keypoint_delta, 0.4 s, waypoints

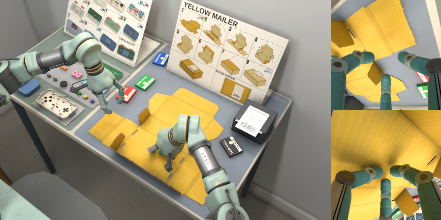R -25 994 634, -38 88 28, -73 -47 49, 15, tips 0 -14 145, 14 8 147, -14 8 147. L -192 915 769, 22 97 -14, -80 26 54, 44, tips 0 30 147, 26 -15 147, -26 -15 147. Base. Camera 1015, 0 78 63, 100 0 0

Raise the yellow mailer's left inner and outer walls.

R499511500509507491489493506t500478506i501500500m499501500 L467545502498499498490503502t500500499i500500500m500500500 B500500500
